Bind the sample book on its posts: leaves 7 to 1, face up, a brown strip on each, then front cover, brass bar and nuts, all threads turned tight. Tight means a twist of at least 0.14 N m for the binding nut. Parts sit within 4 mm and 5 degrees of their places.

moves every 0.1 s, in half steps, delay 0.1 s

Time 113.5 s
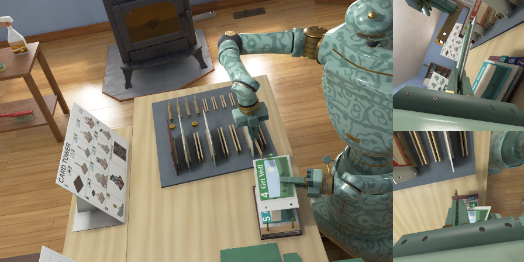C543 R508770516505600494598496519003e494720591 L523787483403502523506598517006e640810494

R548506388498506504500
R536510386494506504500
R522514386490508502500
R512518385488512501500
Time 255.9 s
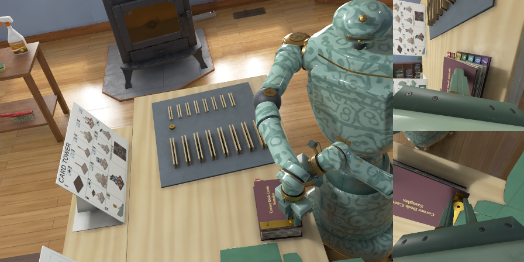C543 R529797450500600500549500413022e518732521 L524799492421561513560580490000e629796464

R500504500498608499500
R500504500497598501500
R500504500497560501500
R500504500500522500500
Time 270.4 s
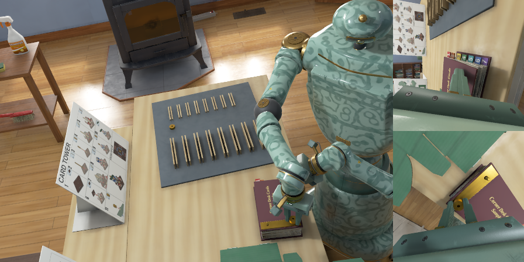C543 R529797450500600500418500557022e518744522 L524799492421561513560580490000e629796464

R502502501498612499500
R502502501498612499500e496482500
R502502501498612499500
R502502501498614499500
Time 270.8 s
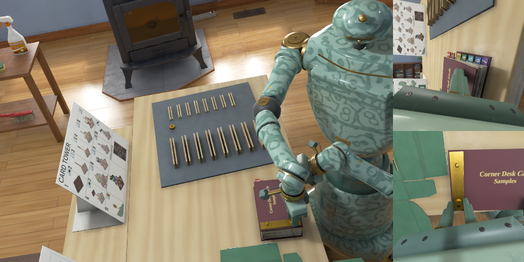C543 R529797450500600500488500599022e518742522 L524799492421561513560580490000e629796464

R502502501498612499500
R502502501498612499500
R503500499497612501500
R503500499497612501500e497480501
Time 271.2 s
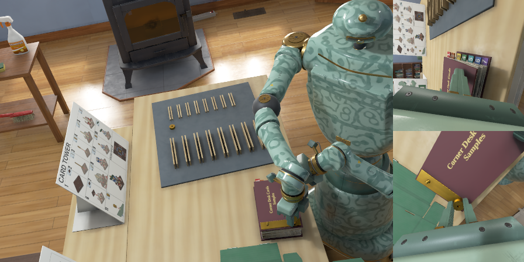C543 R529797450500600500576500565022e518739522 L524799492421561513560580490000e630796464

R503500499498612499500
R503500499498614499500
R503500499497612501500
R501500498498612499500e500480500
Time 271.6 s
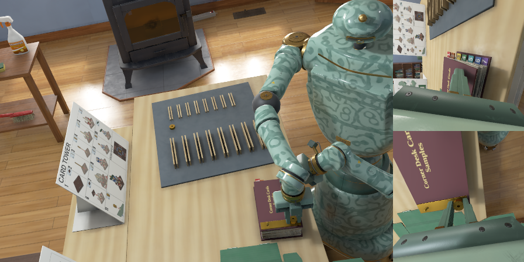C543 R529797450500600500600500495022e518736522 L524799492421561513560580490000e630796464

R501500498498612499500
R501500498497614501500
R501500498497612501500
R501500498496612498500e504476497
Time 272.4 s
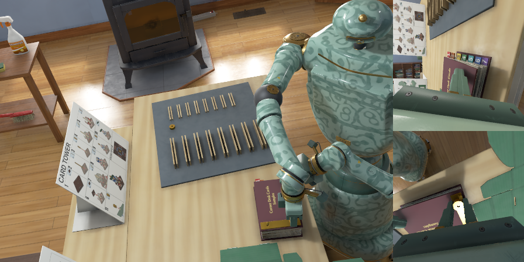C543 R529797450500600500480500402022e520729521 L524799492421561513560580490000e630796464

R501500498497522501500
hold
hold
R499500497500452500511
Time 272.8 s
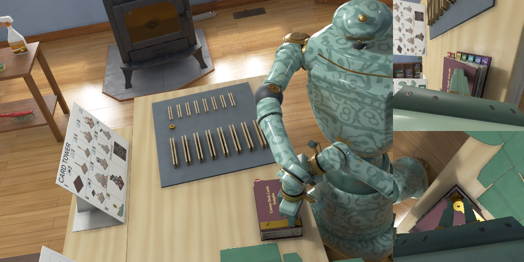C543 R529797450500600500452500412022e520728521 L524799492421561513560580490000e629796464

R498500499502404501500
R499502502501390503500
R499504502500388500500e492510503
R497502501500390500500
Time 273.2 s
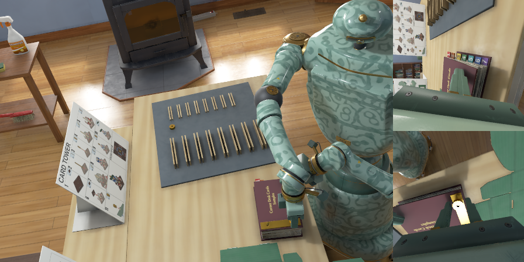C543 R529797450500600500508500400033e519731521 L524799492421560513560580490000e630796464

R500502500502388501500
R502504501502388501500
R502504501502390501500
R499502502502388501500
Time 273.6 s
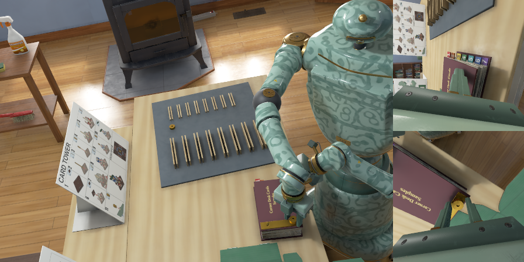C543 R529797450500600500580500441033e518734522 L524799492421560513560580490000e629796464

R499502502502388501500e497508501
R499502502502388501500
R500502500502390501500
R500504500502390501500
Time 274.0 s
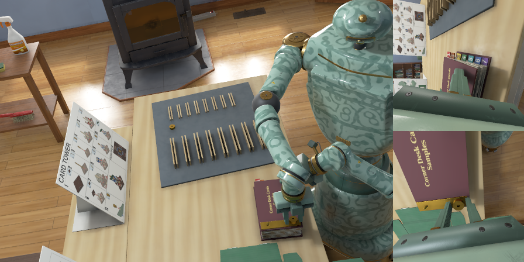C543 R529797450500600500597500522033e517737522 L524799492421560513560580490000e629796464

R500502500502390501500
R497502501500388500500
R500502500501388498500e500508500
R500502500502388501500
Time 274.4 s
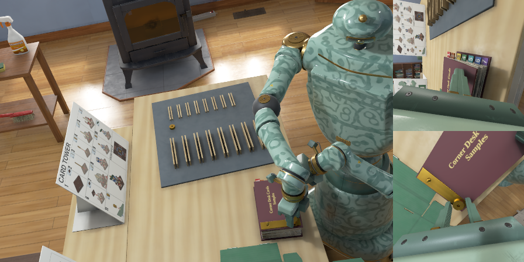C543 R529797450500600499538501593033e517741522 L524799492421561513560580490000e629796464

R500502500502390501500
R500504500502388501500
R501502498500390500500
R500502500500388500500
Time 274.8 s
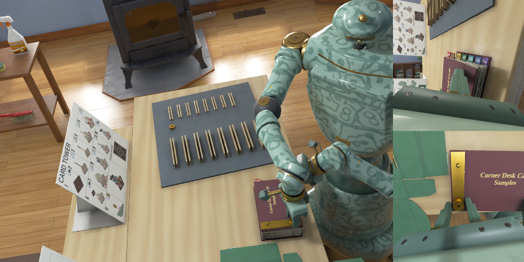C543 R529797450500600500464500593033e518743522 L524799492421561513560580490000e629796464

R500502500502394501500
R500504500502438501500
R500502500500478500467e498494499
hold
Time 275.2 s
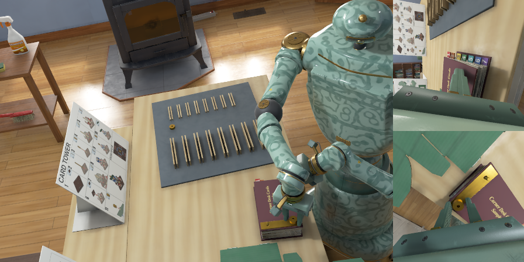C543 R529797450500600500413500549033e519745522 L524799492421561513560580490000e629796464

hold
hold
R500500500500510500500
R500500500500548500500
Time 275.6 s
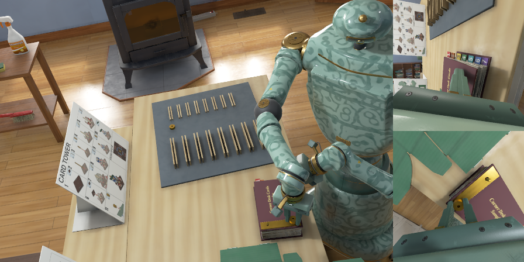C543 R529797450500600500412500547022e519744522 L524799492421560513560580490000e629796464

R500500500497590501500
R500500500497608501500
R500500500498612499500
R500500500498612499500e496484500
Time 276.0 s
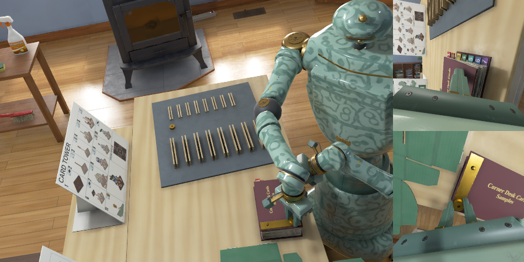C543 R529797450500600500451500587022e518743522 L524799492421561513560580490000e629796464

R500500500497612501500
R500500500497612501500
R500500500497612501500
R500500500497612501500
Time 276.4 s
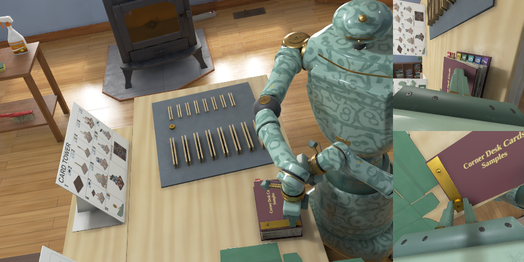C543 R529797450500600500534500594022e518741522 L524799492421561513560580490000e629796464

R500500500497612501500e497480501
R500500500497612501500
R501500498497612501500
R501500498497610501500
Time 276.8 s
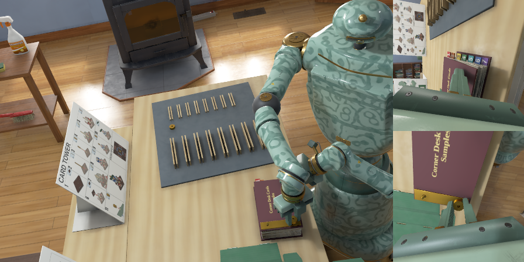C543 R529797450500600500594500535022e518738522 L524799492421561513560580490000e629796464

R501500498497610501500
R501500498497612501500e501478498
R501500498497612501500
R501500498497612501500
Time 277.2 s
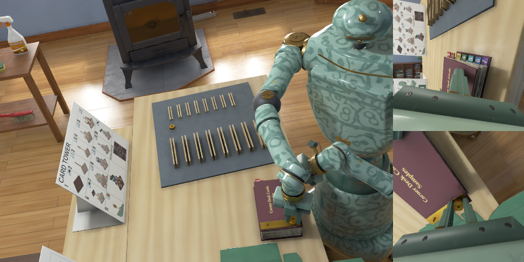C543 R529797450500600500583500444022e518734521 L524799492421561513560580490000e629796464

R501500498497612501500
R499500497497612501500
R499500497497612501500e507478499
R499500497496610500500
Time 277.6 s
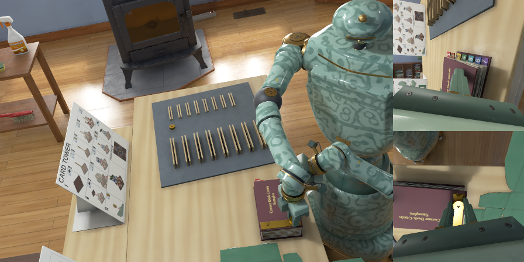C543 R529797450500600501521501402022e519732521 L524799492421561513560580490000e629796464

R499500497497604501500
R499500497497566501500
hold
hold
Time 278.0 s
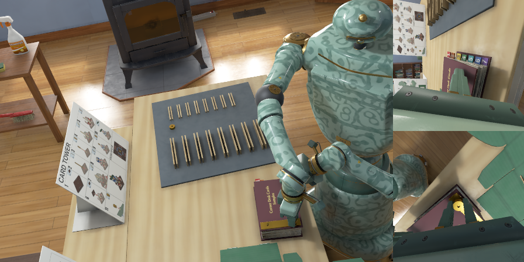C543 R529797450500600500452500412022e520729521 L524799492421561513560580490000e630796464

hold
R498498499499452502511
R498498499500404500500
R498498499500390500500e494506504
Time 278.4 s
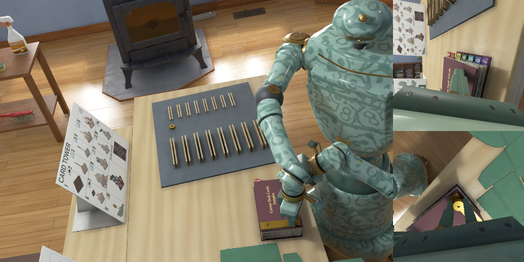C543 R529797450500600500466500406022e520729521 L524799492421561513560580490000e630796464

R498500499499390502500
R498500499500388500500
R500500500502386501500
R502504501502386501500
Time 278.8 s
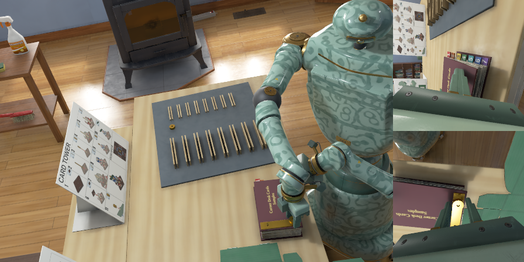C543 R529797450500600499547499412033e518732521 L524799492421561513560580490000e630796464

R501504503502388501500
R499502502502390501500
R499502502502390501500e497508501
R500502500502390501500
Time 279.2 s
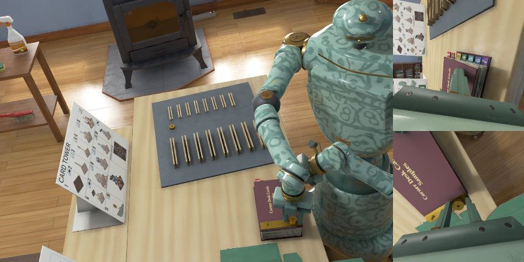C543 R529797450500600500599500489033e517736522 L524799492421561513560580490000e629796464

R500502500502388501500
R500502500502388501500
R499502502502388501500
R499504502502388501500
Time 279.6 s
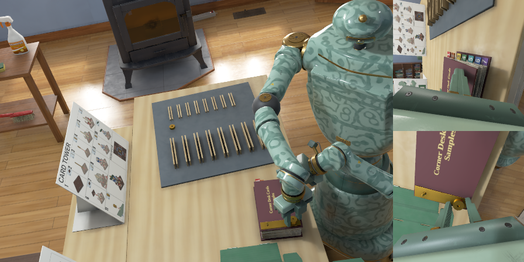C543 R529797450500600500573501568033e517740522 L524799492421561513560580490000e629796464

R500504500500390500500e499506502
R500502500500390500500
R500502500502388501500
R500502500502388501500
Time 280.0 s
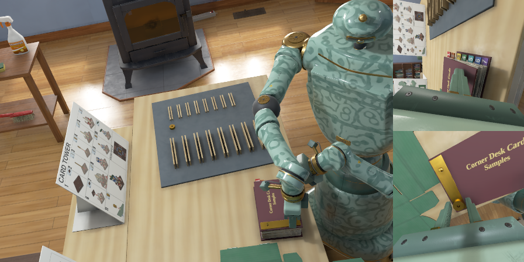C543 R529797450500600499496501600033e518742522 L524799492421561513560580490000e630796464

R500502500502388501500
R500502500502390501500
R501502498500396500500
R500502500500434500500
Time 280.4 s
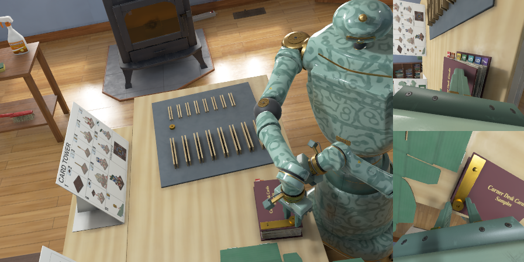C543 R529797450500600500430500571033e519744522 L524799492421561513560580490000e630796464

R500502500500478500467
hold
hold
hold
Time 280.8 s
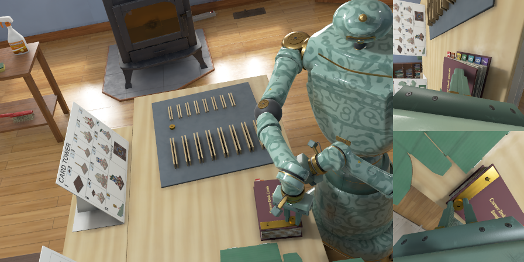C543 R529797450500600499412500547022e519745522 L524799492421561513560580490000e630796464

R500502500500508500500
R500502500500544500500
R500502500500582500500e496486500
R500502500498598499500
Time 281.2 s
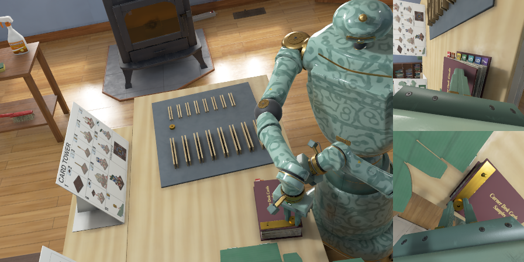C543 R529797450500600500425500566022e519745522 L524799492421561513560580490000e630796464

R500502500498602499500
R500502500498602499500
R500502500498600499500
R500502500497600501500
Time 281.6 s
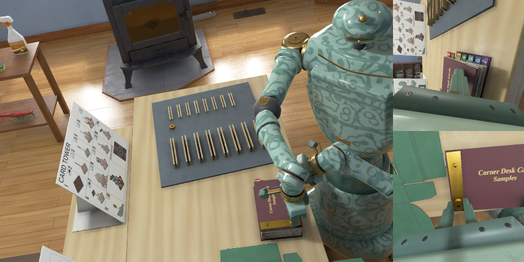C543 R529797450500600500493500600022e518743522 L524799492421560513560580490000e629796464

R500502500497594501500e497484501
R500502500498558499500
R500502500498520499500
R500502500500504500500
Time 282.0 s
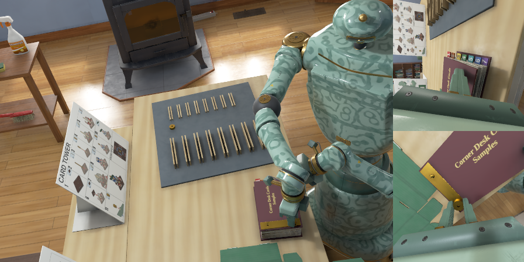C543 R529797450500600499545501589022e518740522 L524799492421561513560580490000e630796464

hold
hold
R501502503500530500500
R501502503500554500500
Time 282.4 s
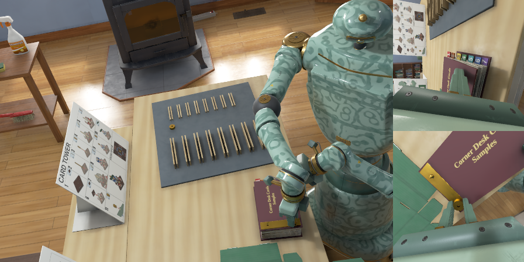C543 R529797450500600500549501587022e518740522 L524799492421561513560580490000e630796464

R500502504500540500500
hold
hold
hold
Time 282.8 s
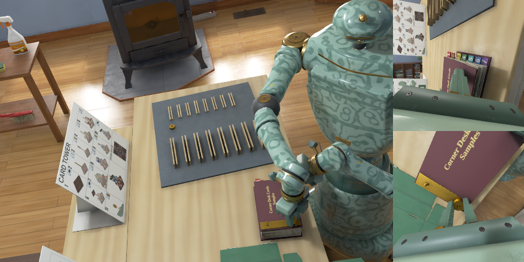C543 R529797450500600499567501575022e517739522 L524799492421560513560580490000e630796464

R503504504500532500500
R504504506500556500500
R504504506500542500500
hold
